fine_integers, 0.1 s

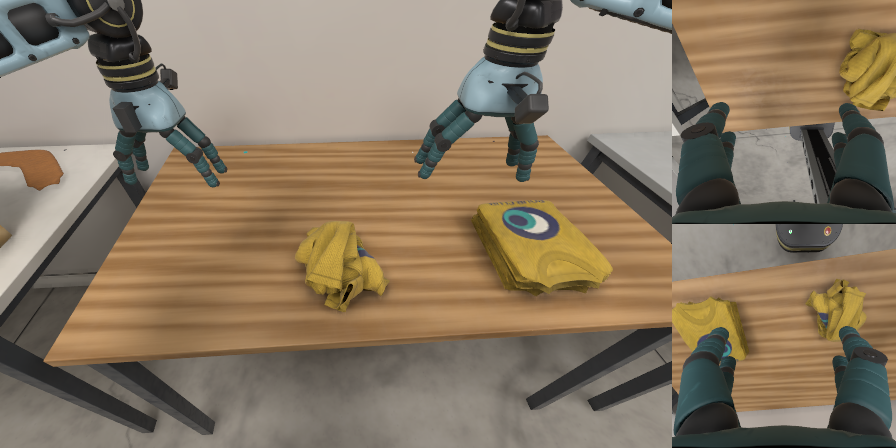R 495 -166 307, 0 0 -100, 0 100 0, 112, tips 19 -66 131, 19 66 131, -19 66 131, -19 -66 131. L 512 280 266, 0 0 -100, 0 -100 0, 112, tips 19 66 131, 19 -65 131, -19 -65 131, -19 65 131. Base. Head 3 45. Camera 135 5 540, 70 4 -71, 5 -100 0
49529,-16610,30691,-5,-31390,20,11170,1858,-6583,13116,1857,6567,13122,-1857,6567,13123,-1857,-6567,13122,51193,27994,26649,31409,-64,-34,11170,1859,6574,13145,1857,-6540,13138,-1857,-6540,13137,-1857,6541,13137,0,0,0,511,7866

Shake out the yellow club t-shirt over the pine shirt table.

49527,-16638,30691,-6,-31402,8,11170,1858,-6583,13117,1857,6567,13123,-1857,6567,13123,-1857,-6567,13123,50149,24143,26381,31392,-909,-50,10391,1859,5942,13251,1857,-5709,13298,-1857,-5710,13298,-1857,5711,13297,0,0,0,507,7867
